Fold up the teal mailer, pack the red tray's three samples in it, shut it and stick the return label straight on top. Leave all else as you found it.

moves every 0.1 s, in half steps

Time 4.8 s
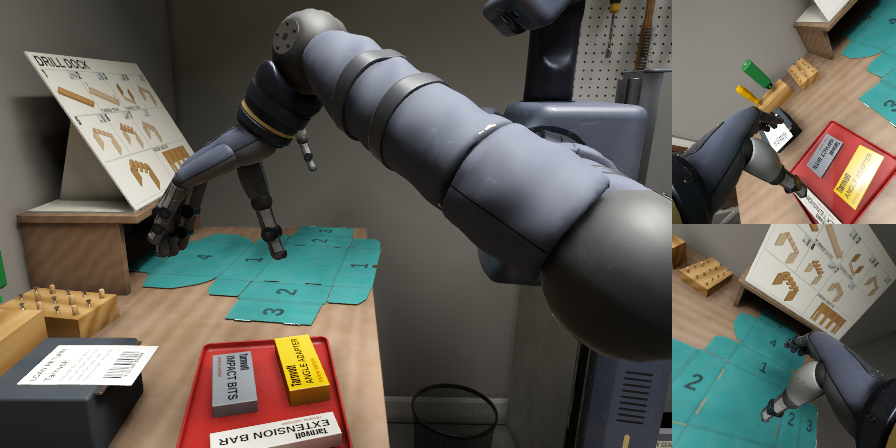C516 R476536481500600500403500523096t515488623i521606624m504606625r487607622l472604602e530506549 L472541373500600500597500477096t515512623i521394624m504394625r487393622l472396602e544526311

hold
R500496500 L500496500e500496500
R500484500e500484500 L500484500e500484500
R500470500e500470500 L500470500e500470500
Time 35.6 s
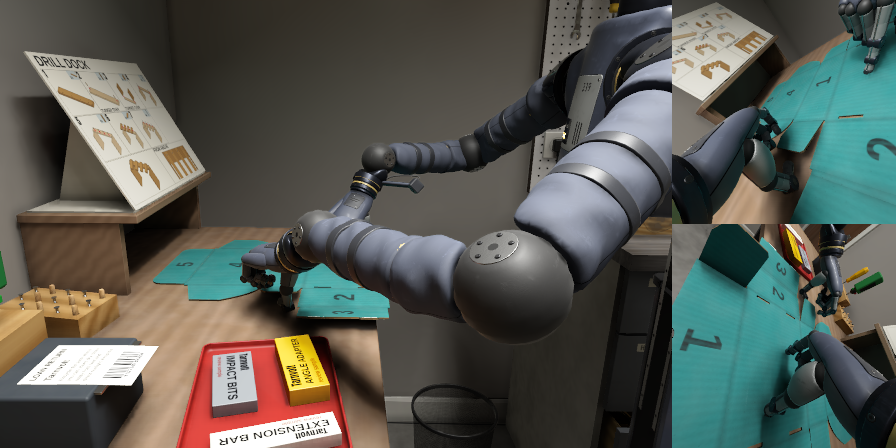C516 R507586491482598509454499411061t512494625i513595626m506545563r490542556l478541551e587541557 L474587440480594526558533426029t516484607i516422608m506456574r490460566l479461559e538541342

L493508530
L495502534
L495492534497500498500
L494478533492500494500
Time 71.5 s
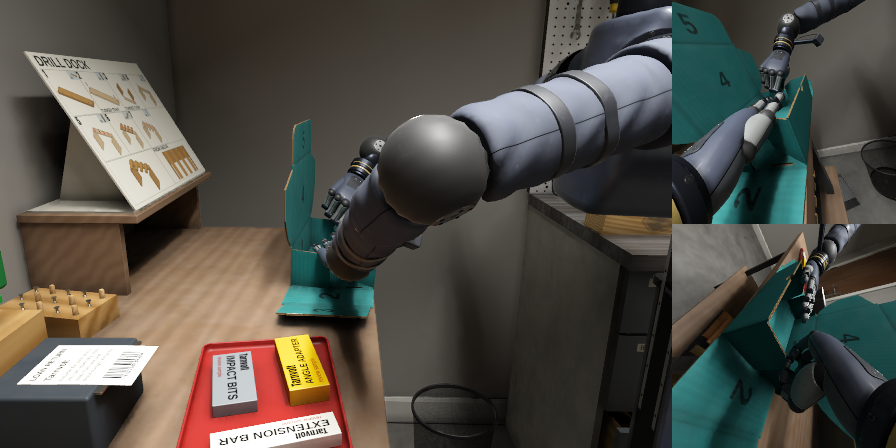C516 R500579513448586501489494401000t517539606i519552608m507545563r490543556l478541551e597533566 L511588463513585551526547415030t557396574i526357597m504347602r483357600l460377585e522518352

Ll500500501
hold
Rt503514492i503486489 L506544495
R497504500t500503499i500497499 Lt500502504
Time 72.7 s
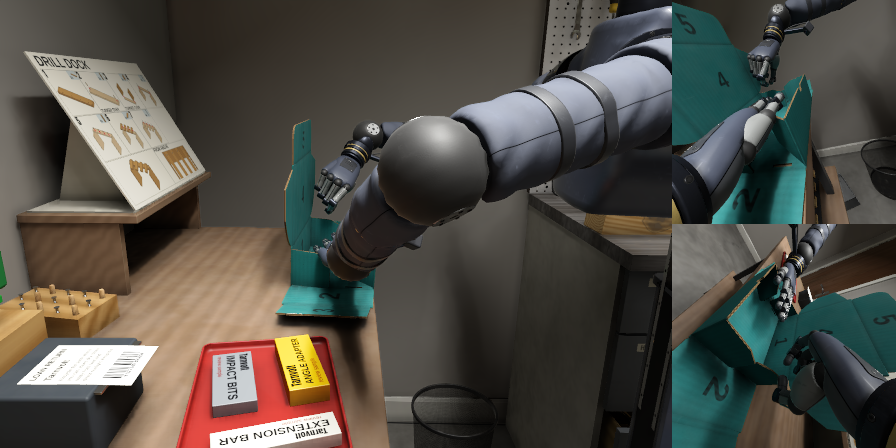C516 R496568514451587495487487402007t517531606i518563608m507543569r490542560l478540554e594531566 L511588463513585551526547415029t556396574i526357597m504347602r483357600l461379587e522518352

R443456493t500495501i499505500m500500505r500498505l501499504 Lt500503504l499499497
R440460491t500495500m500501504r500499505l501499504 Ll499499497
R449468495498500499500t500495500i500504500l500501504 Ll499498496
R472482502497502498500i500503500r500500502l500500503 Ll499497495
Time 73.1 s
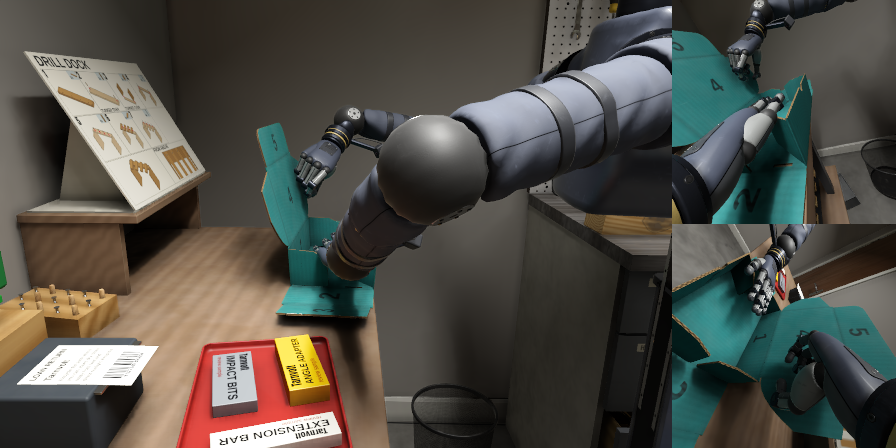C516 R485559513452587493487485402017t517525606i517569608m507544574r490540565l479539559e583531561 L511588463512585551525547415030t555397574i526357597m504347602r483357600l460379588e522518352

R500496517492504494500t499496500i499504500e511492508 Lt499501503l499496494
R530504537481508489500r500500501l500500502 Ll499496493
R553510553473512486500t499496500i499504500 Lt500502503l499496492
R564514558469512485500 Lt500502503l499496492
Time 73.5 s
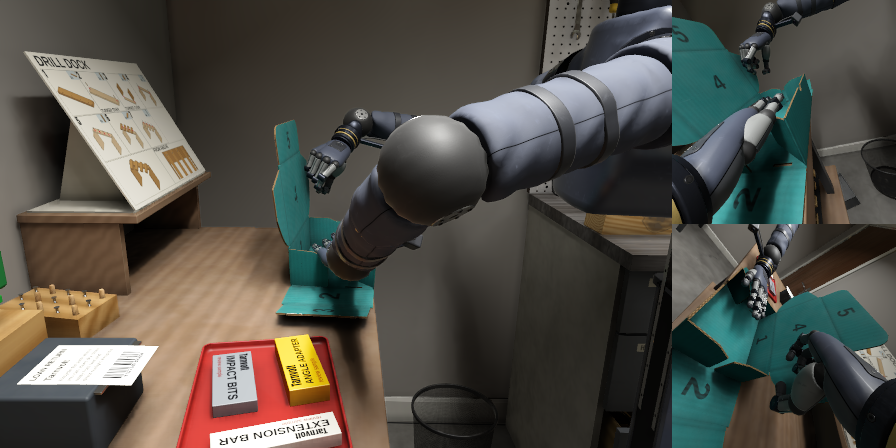C516 R494560521458589483478472407023t516520606i516574608m507544574r490540566l479539561e591530565 L511588463513585551525547415029t554396574i526357597m504347602r483357600l459376583e522518352

R563514560467512484500t500496501i500503500 Ll500496492
R557516561467512484500l500500499 Ll500496492
R548518564469514485500t500497501i500503500 Ll500497493
R532524565469516488500e543498509 Ll499497493
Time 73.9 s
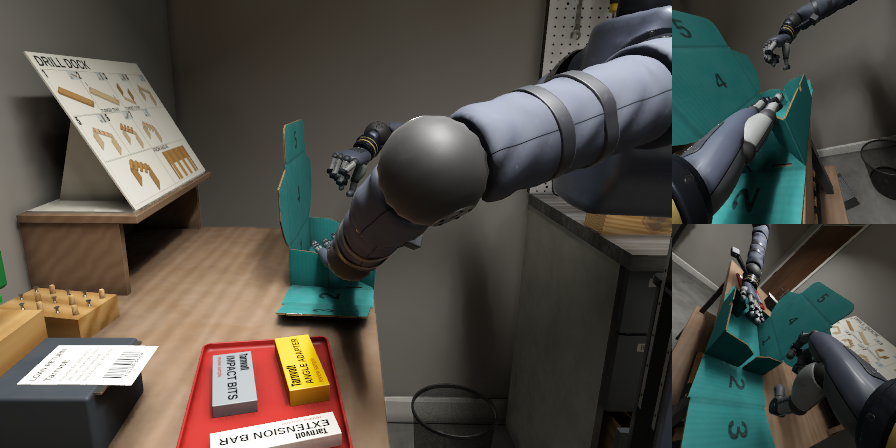C516 R507562534464587465465453419029t516517607i516577608m507544574r490540566l479539560e606530569 L511588463513585551526547415029t554396574i526357597m504347602r483357600l460372579e522518352

R519526566470518491500t499497502i499504502l500500499 Ll499498493
R513526561473518493500 Lt500501503l499498494
R510522551477514494500t499497502i499502502 Ll499498494
R505516534484510495500 Lt501502503l500501500
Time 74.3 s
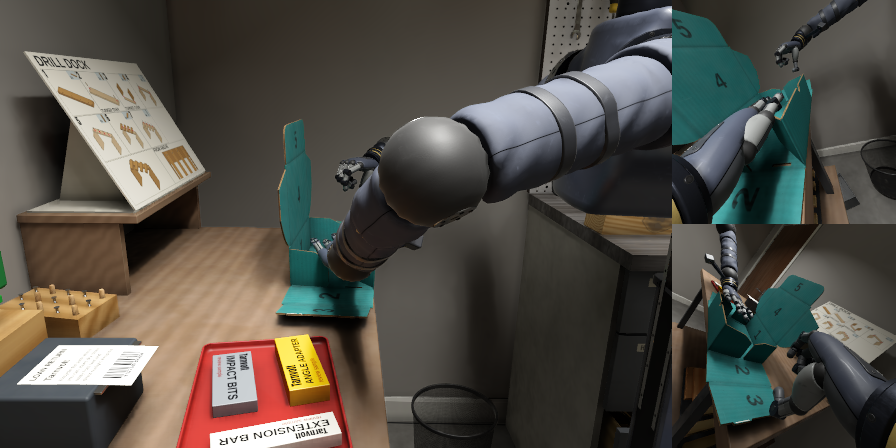C516 R511567546463580453454440435033t515514609i515580610m507544574r490540566l479539560e611531569 L511588463513585551526547415028t554395574i526357597m504347602r483357600l459370572e523518352

R500510520491506499500t500499500 Lt502503504l500503503
R497508510497502498500e502512494 Ll500503504
Re499512494 Lt503504504l500502503
Lt503504504l500502504
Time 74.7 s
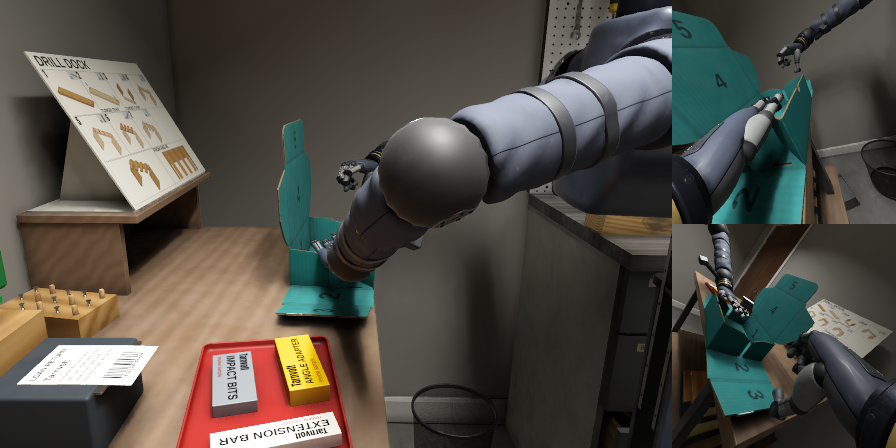C516 R511568548463579451452439437034t516513609i515580610m507544574r490540566l479539560e612534568 L511588463513585551526547415029t555395574i526357597m504347602r483357600l459373576e523519352

R496502499500500500500 Ll501502504
Ll501502504
Ll501501503
Ll500501503
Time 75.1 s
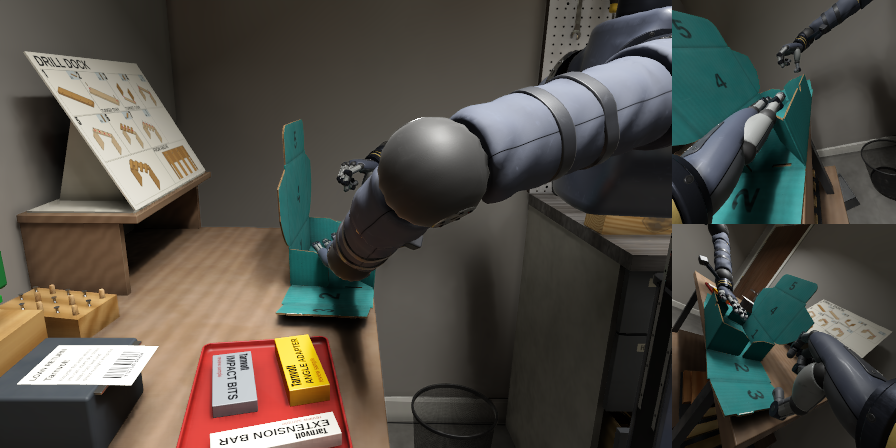C516 R511567548463579451452438437034t516513609i515580610m507544574r490540566l479539560e612534568 L511588463513585551526547415030t557397574i526357597m504347602r483357600l460375581e523519352

Ll500501503
Rt500500501i500501501m500500501 Lt500503505
Rt500497506i500505507m499500508r500499503 Ll500501502
Rt503489512i502514513m498509529r500498518l501497510 Lt499502504l500502503
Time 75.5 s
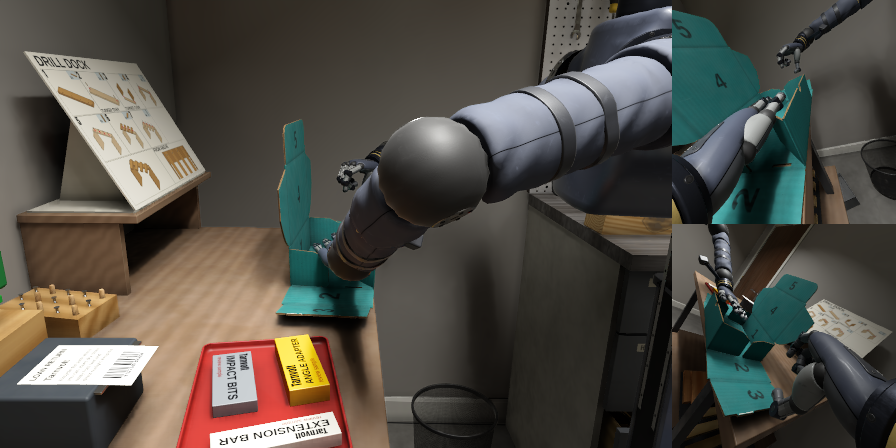C516 R511567548463579451452438437038t516511613i515585616m506543580r490539568l479539560e612534568 L511588463513585551526547415030t557397574i526357597m504347602r483357600l460376584e523519352

Rt500481513i503517512m498536546r497519546l500505533 Ll500503503
Rt498480507i505517505m498559539r496557551l496534547 Lt499502504
Rt499486501i504508501m500545520r496561534l491563531 Ll500501501
Rt499493499i503504500m500525502r500546508l492555509 Ll500500501
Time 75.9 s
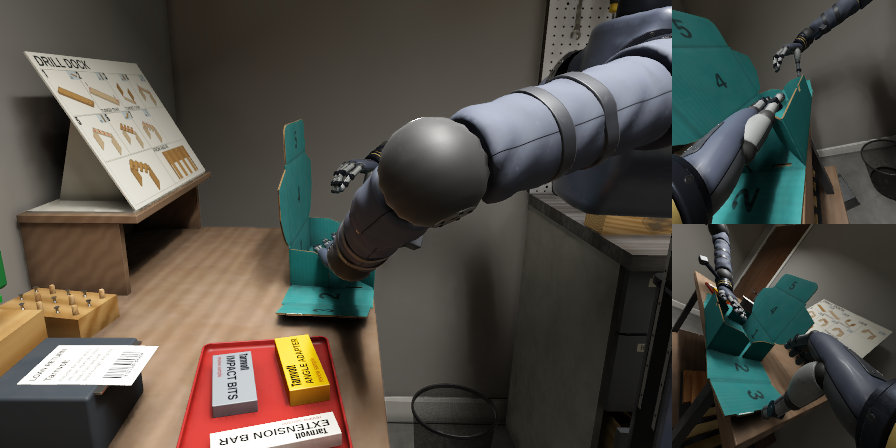C516 R511567548463579451452438437096t515490623i520604624m504597626r486594624l473584609e612534568 L511588463513585551526547415029t556396575i526357597m504347602r483357600l460378586e523519352

Ri501502500m500511500r501519498l499527496 Lt500502503l500499500
Rr501508498l501509496 Lt500502503
Rl501505498 Ll501503503
Ll500500499
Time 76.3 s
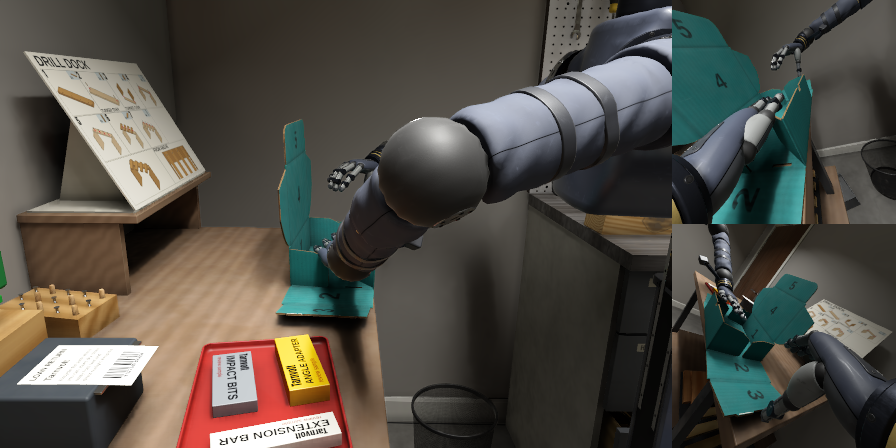C516 R511567548463579451452438437096t515488623i521606624m504606626r487606622l472602603e612534568 L511588463513585551526547415029t555396574i526357597m504347602r483357600l461380588e523519352

Lt501502503
Rl500502499
hold
Lt502503503r499497496
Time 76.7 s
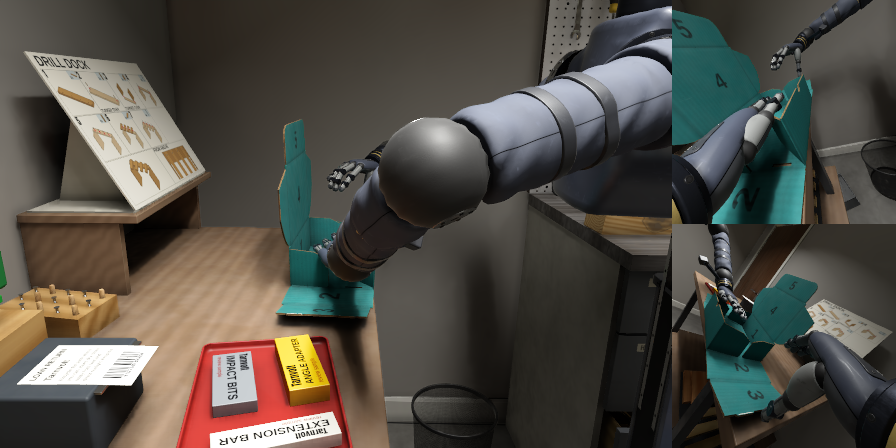C516 R511567548463579451452438437096t515488623i521606624m504606626r487606622l472605602e612534568 L511588463513585551526547415029t555395574i526357597m504347602r483357600l460378585e523519352

hold
Lt502503504
hold
Lr500498498
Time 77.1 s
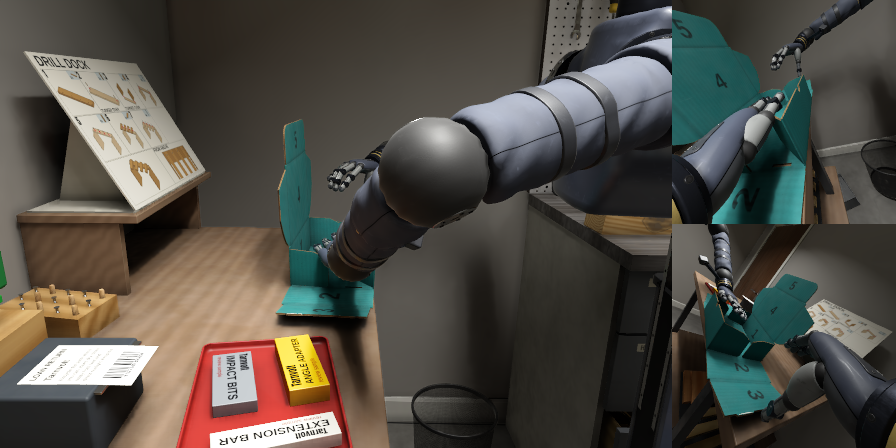C516 R511567548463579451452438437096t515488623i521606624m504606626r487606622l472605602e612534568 L511588463513585551526547415029t556396574i526357597m504347602r482356599l460378585e523519352

Lt501503505
Lt502504505r500498497l500500501
Lt500503505r500498497
Lt500502504r500500499l499500500
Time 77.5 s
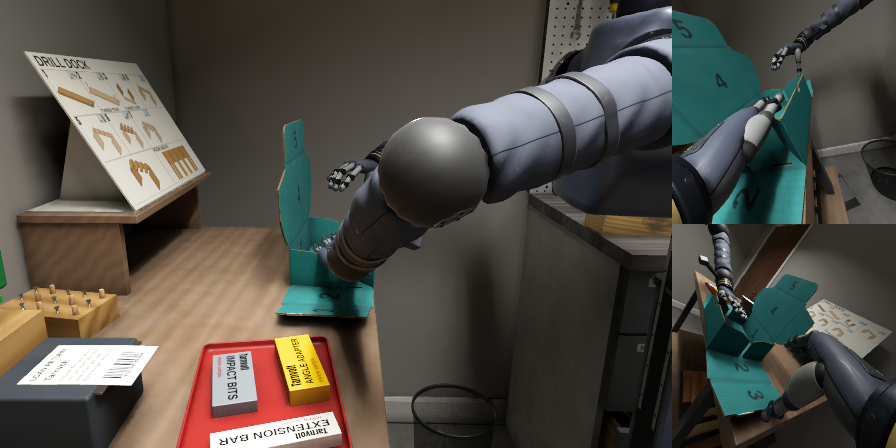C516 R511567548463579451452438437096t515488623i521606624m504606626r487606622l472605602e612534568 L511588463513585551526547415029t554396575i526357597m504347602r482354596l460377586e523519352

Lt502504504r500501501
Lt503504504l499499498
Lt505504504l500499499
hold
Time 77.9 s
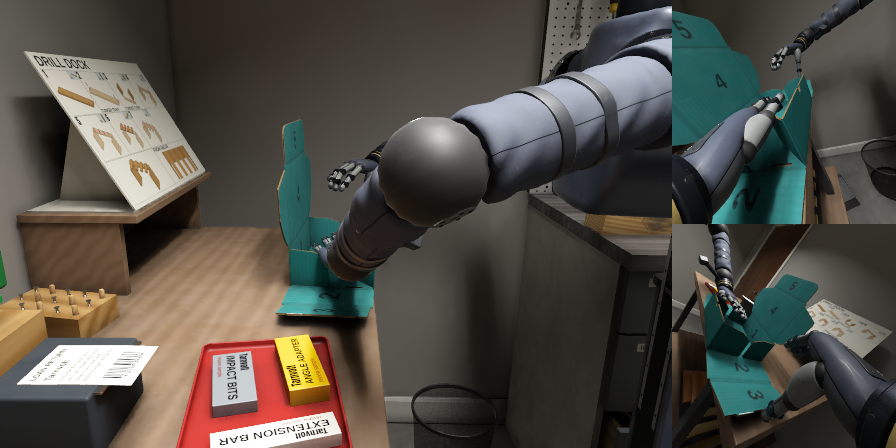C516 R511567548463579451452438437096t515488623i521606624m504606626r487606622l472605602e612534568 L511588463513585551526547415030t556396575i526357597m504347602r482355597l459376584e523519352

Lt503503504l501501501
Rt500502501i500498501m500498500r500498500l500498501 Lt504504504l500499499
R497516500 Lt502503504l500499499
R498536503t500504501i500496501m500499499r500499500 Lt500502503l500500499
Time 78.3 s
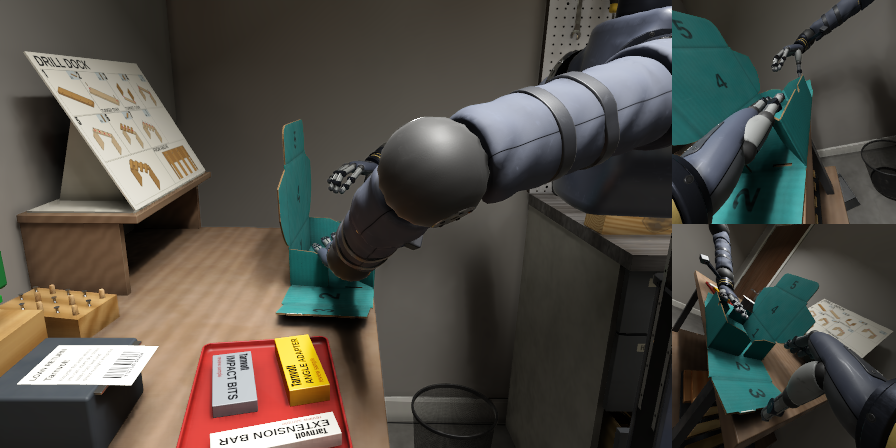C516 R511570548463579451453438437096t515489623i521604625m504604626r487604622l472603603e612534568 L511588463513585551526547415029t555396574i526357597m504347602r482355597l460376584e523518352

R498544503t500502501r500497500l500498501 Lt504504503l501502502
R497542500t500510502i500493501m500497500r500496500l500497502
R496534495t500503500i500498500m500495500l500499501 Lt505505504
R495522486t500508502i500496501m500496501r500495500l500496502
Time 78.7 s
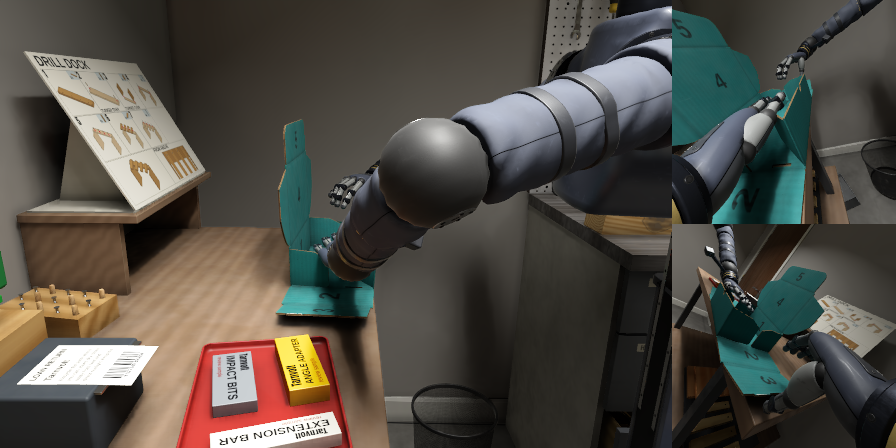C516 R512578548463579451453438437088t515496625i521598626m504601625r487601622l472601604e610538566 L511588463512585551526547415030t558397573i526357597m504347602r482355597l461377585e523519352

R495510479t500498499i500501499m500499500r500499500l500499500 Lt502504505l499500500
R498502476t500504500i500498500m500498500r500496500l500496502 Lt502504505
R496484475t501516501i500493501m500495500r500496500l500497502
R495462476t501531500i500485502m500491500 Lt500503505
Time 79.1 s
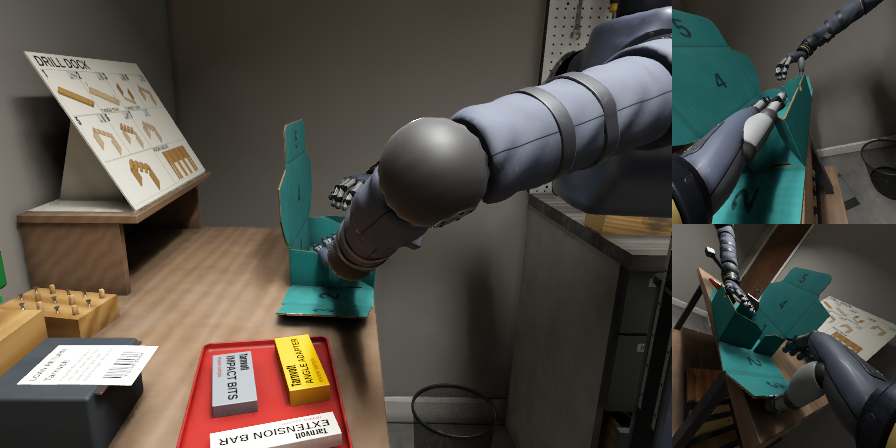C516 R512575543463579451452438437075t515505626i521593627m504597625r487596622l472596607e612538566 L511588463513585551526546415031t560398574i526357597m504347602r482355597l460377585e523519352

R494448474t502532499i500485501m500492500e514470515 Lt499502505
R494442471t502523498i500489501m500494500
R493442468t500480499i500505498m500494500r500493500l500498501 Lt496501505
R494448461t499481499i500501498m500491500r500487500l500495502 Lt497502505
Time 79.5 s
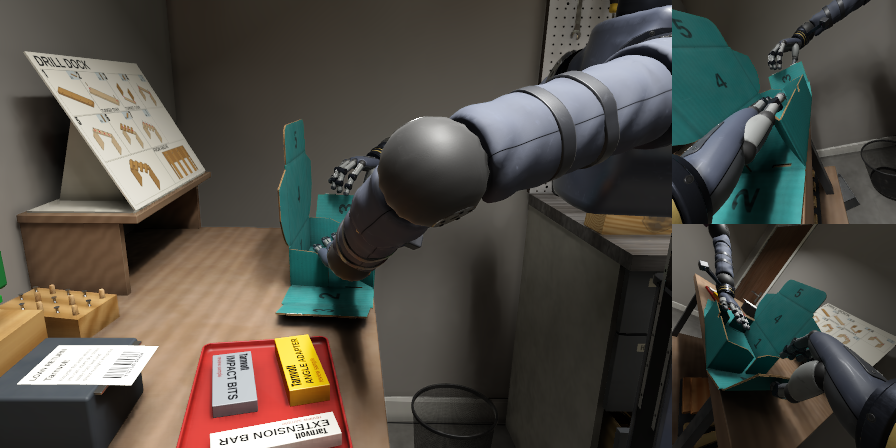C516 R511563536463579451452439437054t515516626i521584627m504587625r487591622l472593608e615532569 L511588463513585551526547415030t556396575i526357597m504347602r482355597l460377585e523518352

R493454455t499472497i500508498m500501500r500497500l500499501
R492458450i500504499m500502500r500501500l500499500 Lt499503505
R491464447t501490498
R491472441t502496499i500499500m500499500r500499500l500499500 Lt501503504
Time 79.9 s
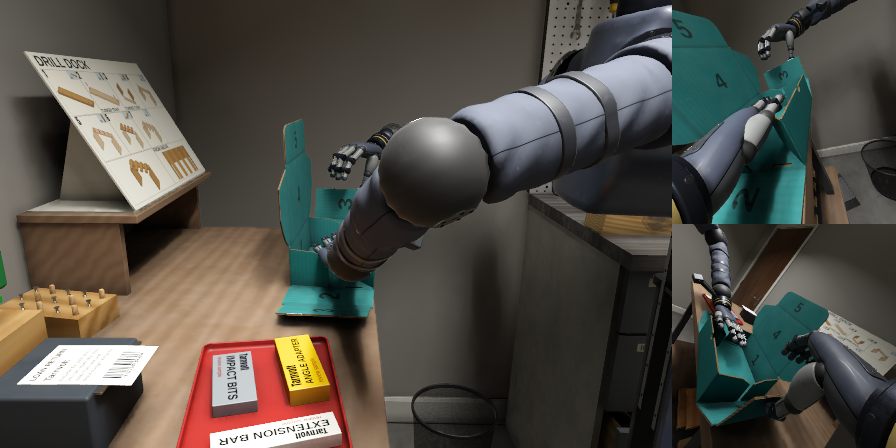C516 R511553525463579451452439437078t513495622i521588625m504588625r487589622l473588610e615529570 L511588463513585551526547415029t554396576i526357597m504347602r482355597l460377585e523519352

R491482437t502510502i500496500m500498500r500493500l499496500e493492503 Lt501503503
R491488434t502522502i500492500m500496499l499497499 Lt502503503l501500500
R491496434t502514502i500496500m500498499
R491504434t501509501i500497500m500498500r500500499l500502498 Lt500502503
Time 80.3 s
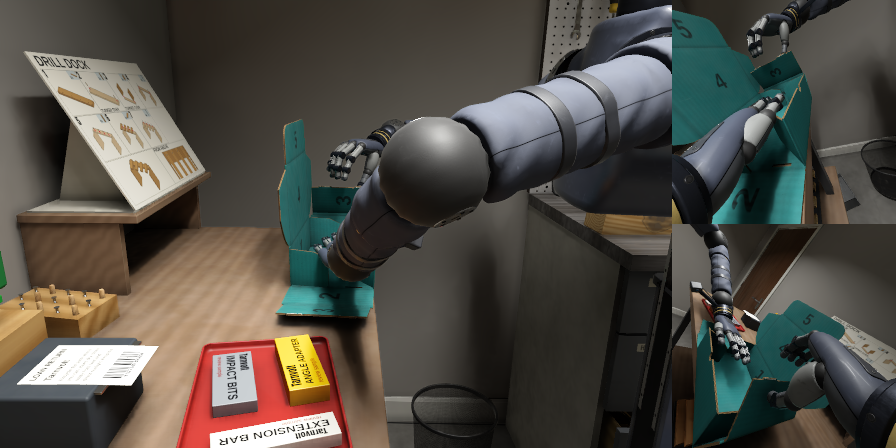C516 R510551511463579451452439437058t515510624i521582625m504584625r487582622l473583609e613529570 L511588463513585551526547415030t555396575i526357597m504347602r482355597l461377585e523519352

R491510441t501506500i500496500m500496500r500501500 Lt500502503
R491514451t501508499i500495500
R496510485t500499499i500502500m500500501 Lt501502503l499500500
R502502531501500498500t500495500
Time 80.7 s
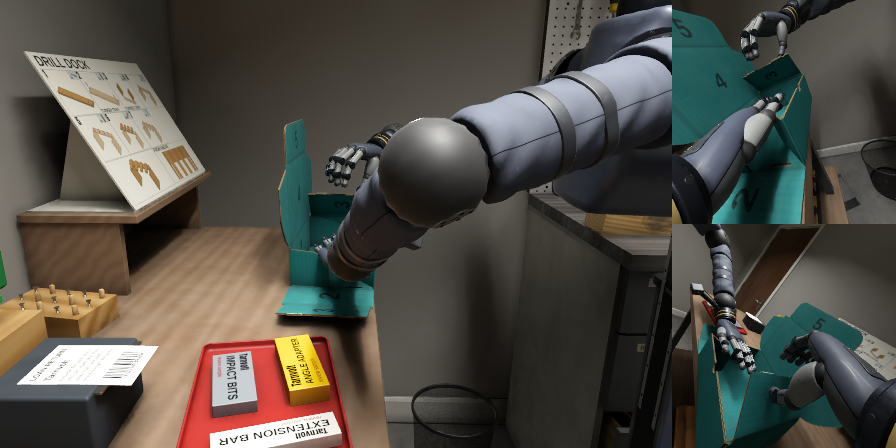C516 R510552504463579451452439437051t515515624i521580625m504582625r487583622l473585609e610531569 L511588463513585551526547415029t555396574i526357597m504347602r482355597l460377585e523519352

R508498570502498497500m500501500e523478512
R511496594502496497500t501496500e525472513
R509496603502496497500
R509502603502496497500
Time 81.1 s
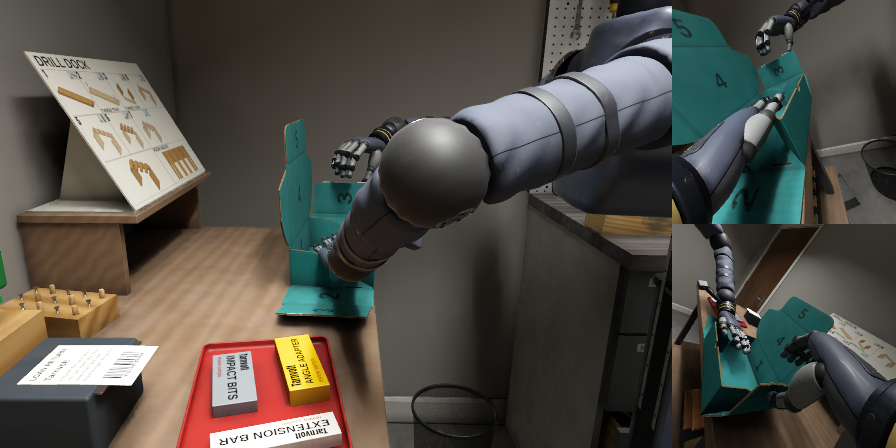C516 R513551525466581452453441435058t515509624i521582625m504582625r487583622l473585609e616526572 L511588463512585551526547415029t555396574i526357597m504347602r482355597l460377585e523519352

R508512602505498496500t500501500 Lt500503504
R505522602506500495500t500502500
R503534591506500495500e493498500
R502542576505500496500e488504499 Lt501503504
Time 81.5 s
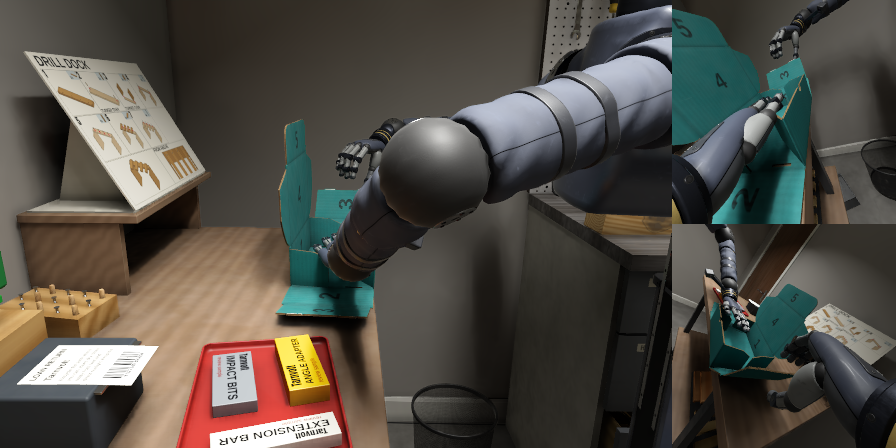C516 R516557547468583455452445432057t515511624i521582625m504582625r487583622l473585609e616525572 L511588463513585551526547415029t555396574i526357597m504347602r482355597l460377585e523519352

R500538554505500496500 Lt502503504
R498530533
R497518518502500497500 Lt501503505
R495510506
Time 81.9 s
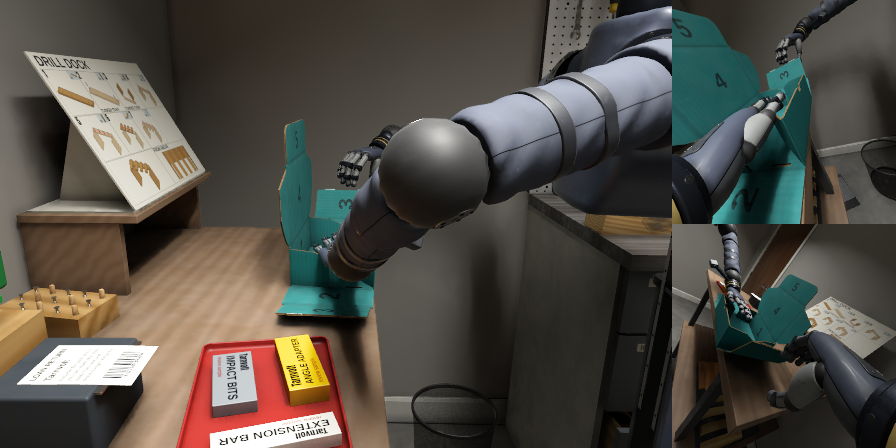C516 R516562554469585456451447431057t515511624i521582625m504582625r487583622l473585609e614527571 L511588463513585551526547415030t557396574i526357597m504347602r482355597l460377585e523519352

R494504501 Lt498502504
R494502501 Lt497502504
hold
Lt498502504
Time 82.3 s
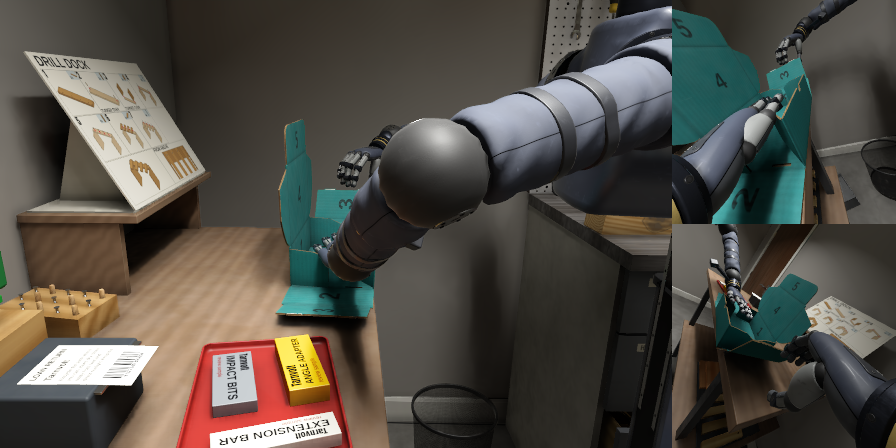C516 R516562554469585457451447431057t515511624i521582625m504582625r487583622l473585609e614527571 L511588463512585551526547415029t553396574i526357597m504347602r482355597l460377585e523519352

Lt500502504
Lt499502504
Lt498502504
R496502499
Lt497501503
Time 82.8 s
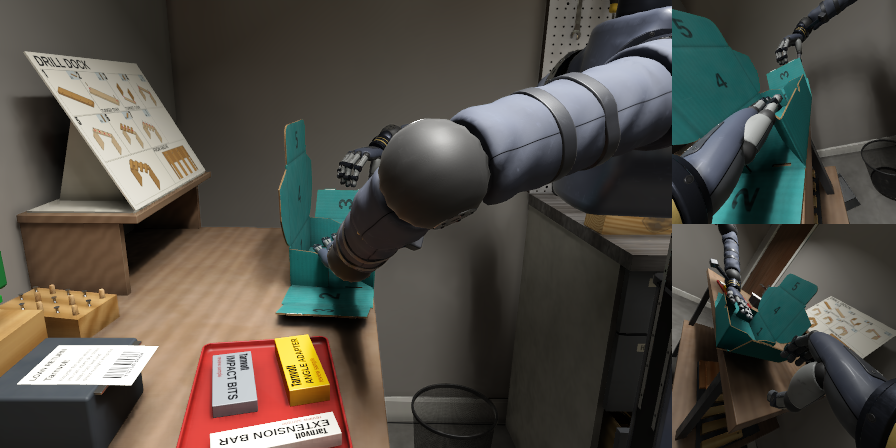C516 R516562554469585457451447431057t515511624i521582625m504582625r487583622l473585609e614527571 L511588463512585551526547415028t551395574i526357597m504347602r482355597l460377585e523519352

hold
Lt498501503
hold
R496502499 Lt499501503
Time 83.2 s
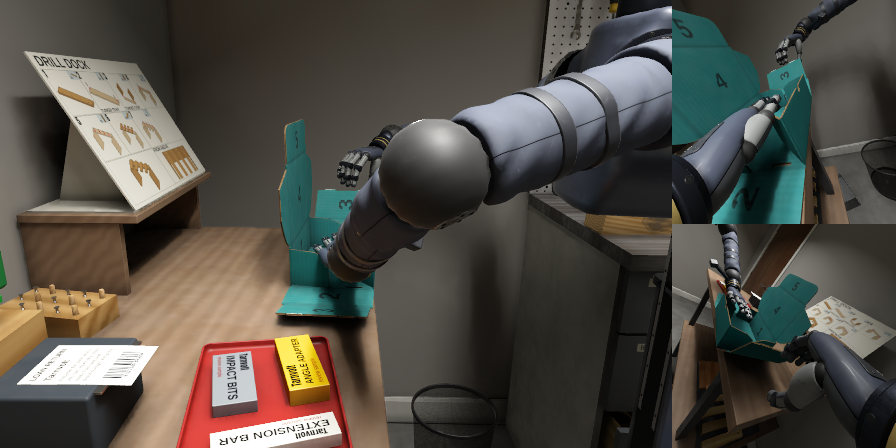C516 R516562554469585457451447431057t515511624i521582625m504582625r487583622l473585609e614527571 L511588463512585551526547416027t549394574i526357597m504347602r482355597l460377585e523519352

hold
Lt501502503
Lt501503503
R493504500 Ll501500500
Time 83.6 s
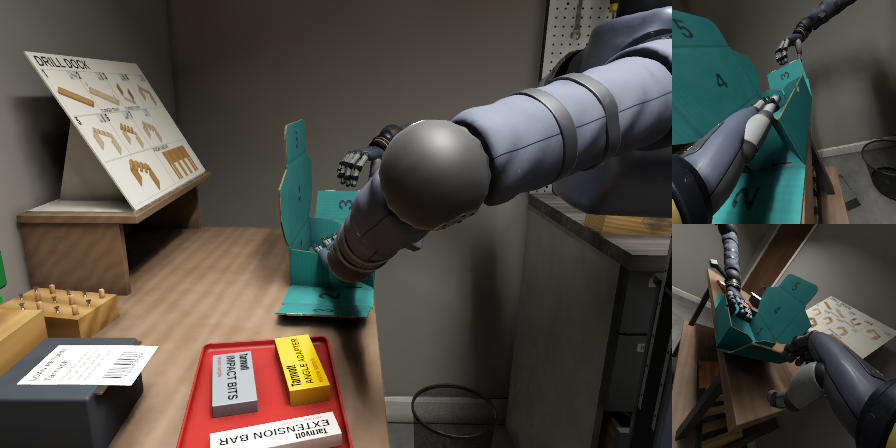C516 R516562553469585457451447431057t515511624i521582625m504582625r487583622l473585609e614527571 L511589463512585551525547416027t549394574i526357597m504347602r482355597l460377585e523519352

R484522495496492502500 Lt503503503
R472544487494482505500 Lt502502503
R468550477491476509500
R471540469490476510500 Ll499500500
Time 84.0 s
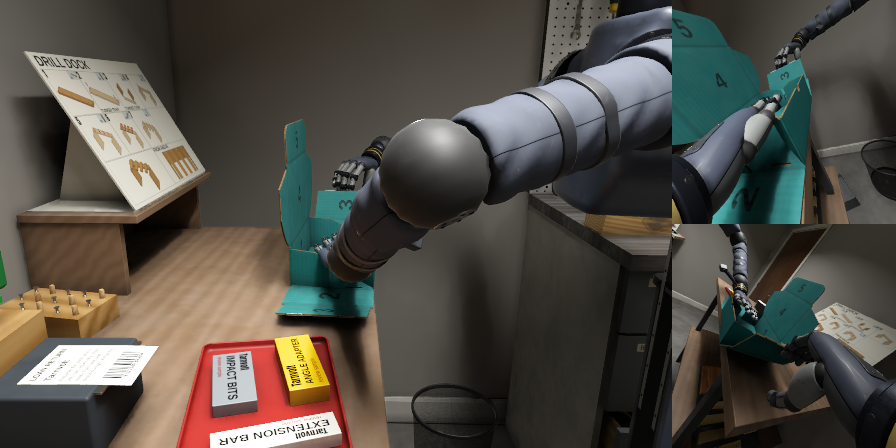C516 R512569550471581449461442429057t515511624i521582625m504582625r487583622l473585609e604534567 L511589463512585551525547416028t551394574i526357597m504347602r482355597l461377585e523519352

R476518461493478510500 Lt500502504
R480498456493478510500 Lt501503504
R481484454494482508500 Lt502504504
R482478453498486506500
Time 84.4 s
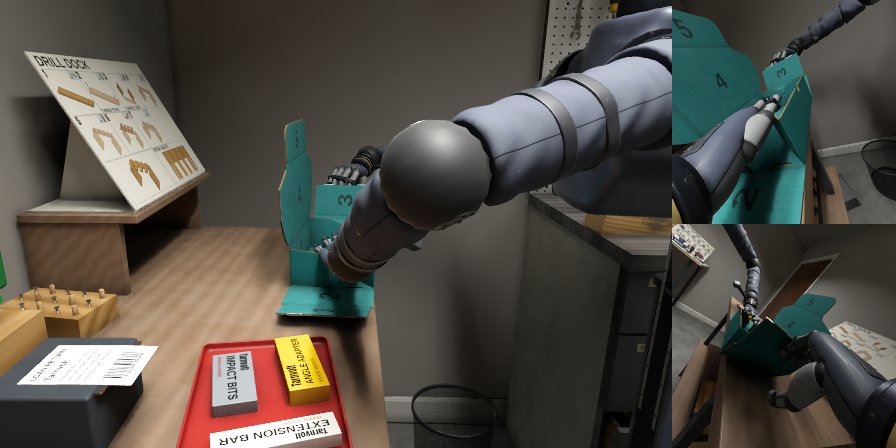C516 R509569541474576440478435427057t515511624i521582625m504582625r487583622l473585609e595539562 L511589463512585551526547416028t551394574i526357597m504347602r482355597l460377585e523519352

R484478451501486506500e484496495 Lt503504504
R483480448501486506500e484496495 Lt502503504
R483486446502488504500m500501500
R481492444504488505500
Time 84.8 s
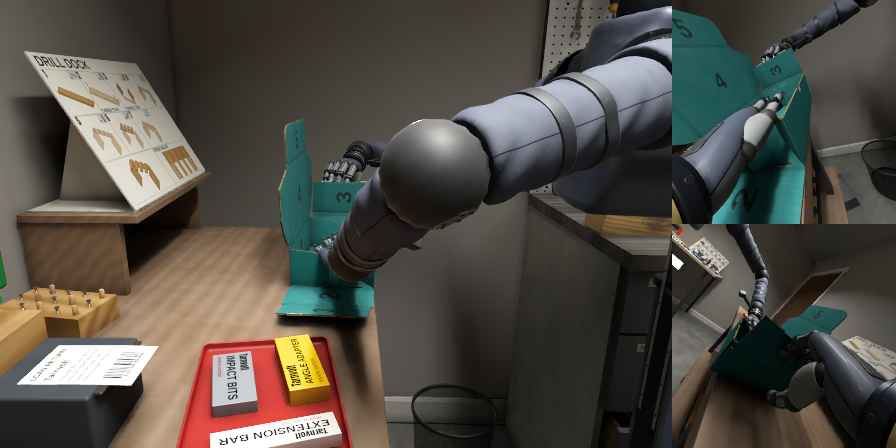C516 R506564529477575439488435425056t515511624i521582625m504582625r487583622l473585609e591539561 L511588463512585551526547416029t554396574i526357597m504347602r482355597l460377585e523519352

R481498444505488506500 Lt499502504l500500501
R481504444508488506500i501501500 Lt498501504
R483510446513490507500 Lt497501503
R481516447516492505500t500501500i500500501m500499500r500499500l500499500 Lt496501503
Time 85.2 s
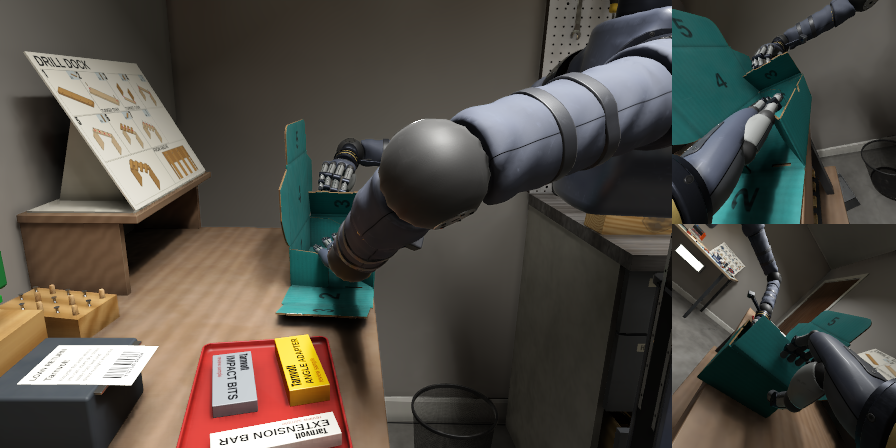C516 R503564517478578442498440420056t515511624i521581625m504583625r487583622l473585609e587540558 L511589463512585551526547415028t552395574i526357597m504347602r482355597l460377585e523519352

R486522455524496505500i500501500 Lt498502503l500500499
R490528466530500507500i500501500e504490508 Lt498501503
R495526476532504511500i500501500
R496520485533508512500t500502500i500498500m500498500r500498500l500498500
